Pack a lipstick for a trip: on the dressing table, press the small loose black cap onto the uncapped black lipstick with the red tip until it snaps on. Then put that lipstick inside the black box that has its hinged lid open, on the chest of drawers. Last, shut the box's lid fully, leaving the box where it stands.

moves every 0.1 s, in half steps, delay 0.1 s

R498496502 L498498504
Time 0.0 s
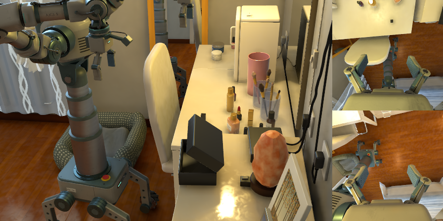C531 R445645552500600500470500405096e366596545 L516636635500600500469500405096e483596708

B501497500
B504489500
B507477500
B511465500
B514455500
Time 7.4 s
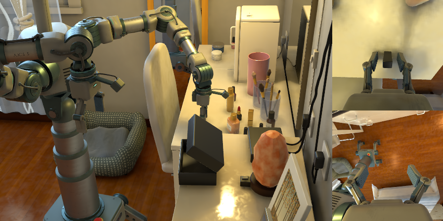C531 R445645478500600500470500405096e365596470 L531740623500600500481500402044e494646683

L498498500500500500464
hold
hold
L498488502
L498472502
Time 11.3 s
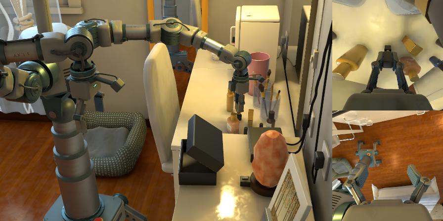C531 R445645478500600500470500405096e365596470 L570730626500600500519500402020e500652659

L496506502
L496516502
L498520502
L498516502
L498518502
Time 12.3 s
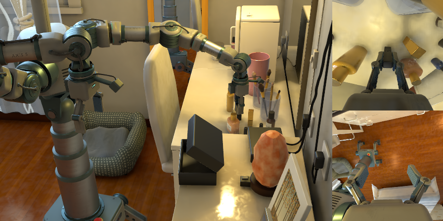C531 R444646478500600500470500405096e365596470 L570732626500600500519500402020e500654658

L498462502
L496456500
L494470502e502484494
hold
hold
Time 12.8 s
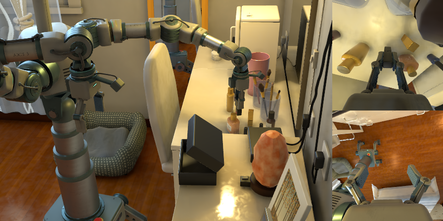C531 R445645478500600500470500405096e365596470 L570725626500600500519500402020e500649660

hold
hold
hold
L494478502
L490456502
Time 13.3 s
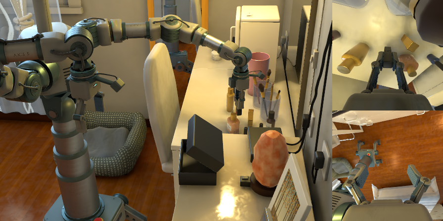C531 R445645478499600500470500405096e365596470 L570724626500600500519500402020e500648661

L480428499
L470406494
L457402484
L447410475
L438428463500502494500e483444527
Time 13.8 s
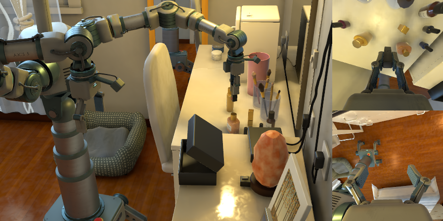C531 R445645478499600500469500405096e365596470 L561702622501600500519500402020e497634671

L434446453499504484500e481450529
L427462446501506476500e483458523
L423474438503508472500
L420484432501508474500
L418492430501508476500
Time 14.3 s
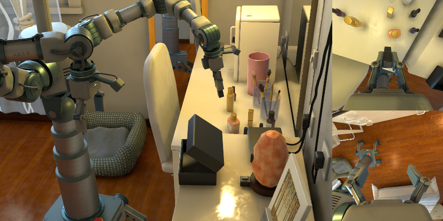C531 R445645478500600500469500405096e365596470 L541693607523597501513498401020e493621676

L418492430501508478500
L416492432501506478500e504472452
L416492430499506478500e503470442
L416492430499506478500e504474430
L418492432501506480500e504476420
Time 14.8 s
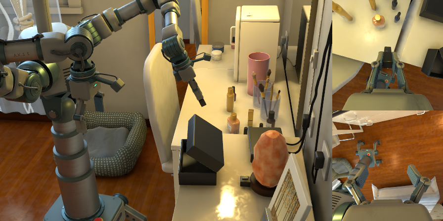C531 R445645478499600500470500405096e365596470 L519692588544590499506496400020e493613663

L420492430501506478500e501478406
L424494428501508474500e495482392
L428494424501508472500
L436494417501508472500
L444496413501508474500
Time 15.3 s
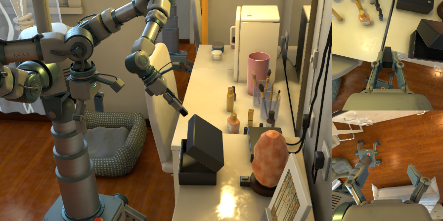C531 R445645478499600500470500405096e365596470 L499691566564577497498497400020e490609633

L453498408501506480500
L461500404499506484500
L471502399499506486500
L481504399499504486500
L491504400499504486500
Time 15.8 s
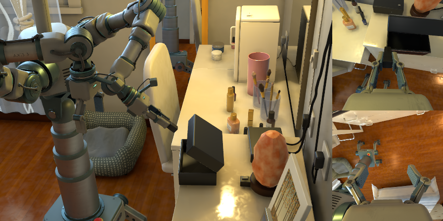C531 R445645478499600500470500405096e365596471 L489692539575566495494499400020e480614603

L497504406499506486500e471552431
L503502432499506490500e490560456
L504500460500504494500e499550476
L505498484500502496500e501530490
hold
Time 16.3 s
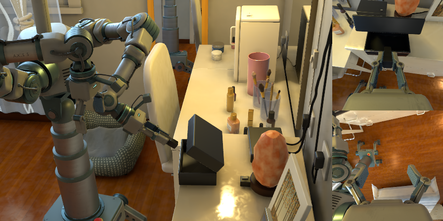C531 R445646478499600500470500405096e365596471 L489694522580559493491500400020e476625592

hold
hold
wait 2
L500496504
L502496504
hold
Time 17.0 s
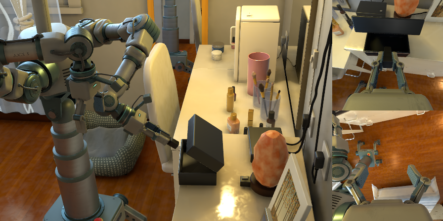C531 R445645478500600500470500405096e365596471 L490693522580559492491500400020e476625593

hold
hold
L508506504
L522518503
L540530502500500498500e518546505
L554542501e525556513
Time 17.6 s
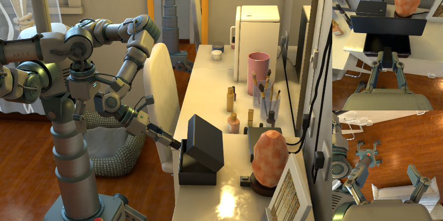C531 R445645478500600500470500405096e365595471 L493696522580559493491500400020e479630594

L562548499e518548507
L562544497e510544503
L552536497e510546505
L540530500e513550511
L532524500
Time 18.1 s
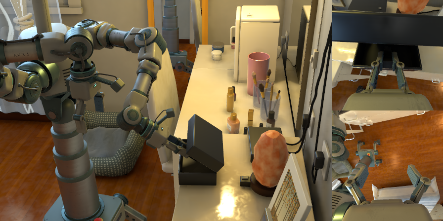C531 R445645478500600500470500405096e365595471 L509708521581559493491500400020e483642596

L526520501
L516512501
L508506502
hold
hold
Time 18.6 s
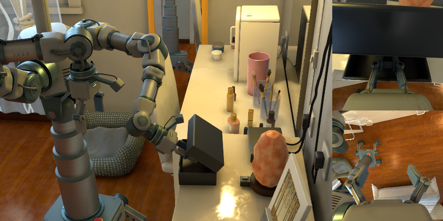C531 R444645478500600500470500405096e365596471 L514712520581558492491500400020e483645596

hold
L502504502500502502516
hold
L500500504498500502500
hold
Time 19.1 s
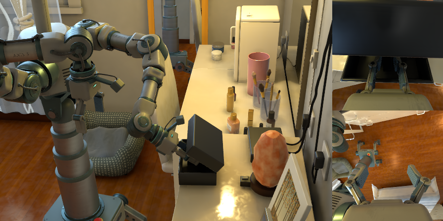C531 R445646478499600500470500405096e365596471 L515713520581558492490500401036e483646597

L492492502
L486486503
L474478505
L462470506
L448462507
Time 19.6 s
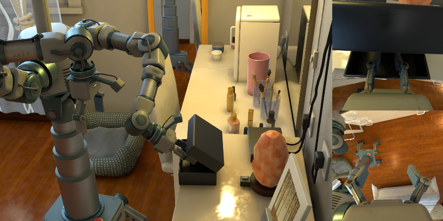C531 R445645478499600500470500405096e365596471 L511710521581558492490500401036e483643597

L436452507
L436446507500500506500
L446440507501500514500
L462446506503498516500
L478462505503498514500
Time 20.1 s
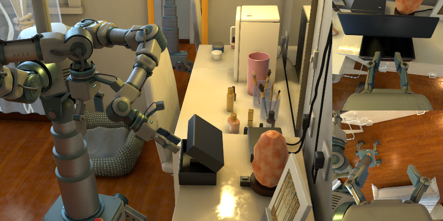C531 R445645478500600500470500405096e365596471 L496697522577563491490499401036e483634597

L490478502501500510500
L496488502
hold
hold
hold
L504486502500500506500
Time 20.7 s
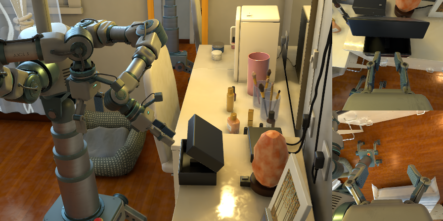C531 R445645478500600500469500405096e365596471 L494693522573568492490500401036e483632598

L510470501501500514500
L520448501503500524500
L526434501504500532500
L534434500504498536500
L542444500504500534500
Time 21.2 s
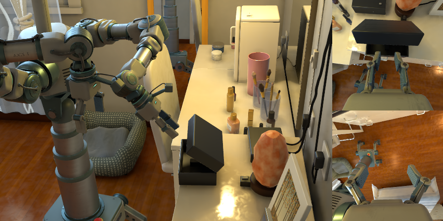C531 R445645478500600500470500405096e365596471 L499682522558581494490500400036e485627604

L568456497501500520500
L588474494500500506500
L582504496
L560534499
L528552501
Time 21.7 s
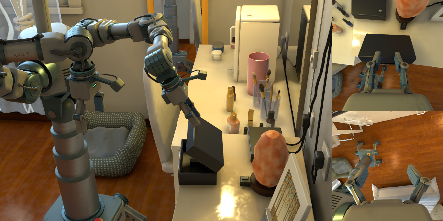C531 R445645478500600500469500405096e365596471 L518677520546589496490501400036e485630603

L496554502
L472550505
L458542508
L460540508
L468538506
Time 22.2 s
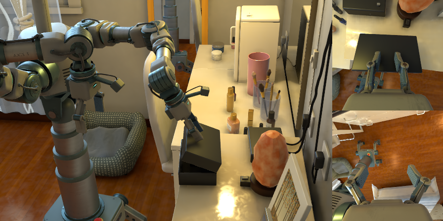C531 R445645478500600500470500405096e365596471 L515691520547588496490500400036e487636604

L480534503
L488528503e498526490
L494526504
L496528504
L498526502
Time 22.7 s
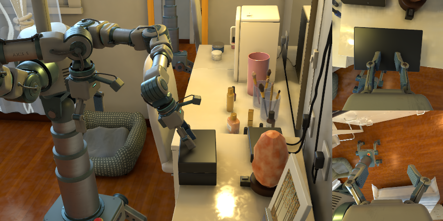C531 R444645478500600500470500405096e365595471 L511696520549587495490500400037e488639603

L498526502
hold
hold
L494496502502500504540
L490464502502500504540
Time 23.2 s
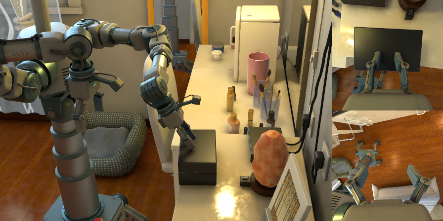C531 R444645478500600500470500405096e366596471 L511696521549587495491500400037e487639603

L476430503500500502540
L460410508498500500540
L450414510500500500523
L450424509
L462444506
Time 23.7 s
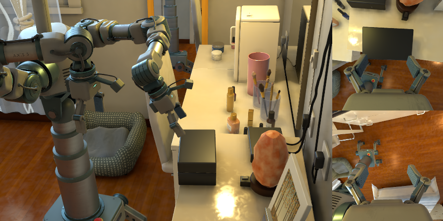C531 R444645478500600500469500405096e365596471 L502678521547588495490500400096e486627604

L476464505
L488482503
hold
hold
hold
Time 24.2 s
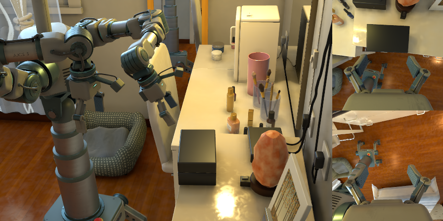C531 R445645478500600500470500405096e365595471 L498672522547588496490500400096e485625604

hold
L498496504
hold
hold
hold
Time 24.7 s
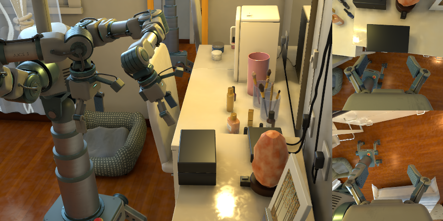C531 R445645478500600500470500405096e365595471 L498672522547588496490501400096e485624604

hold
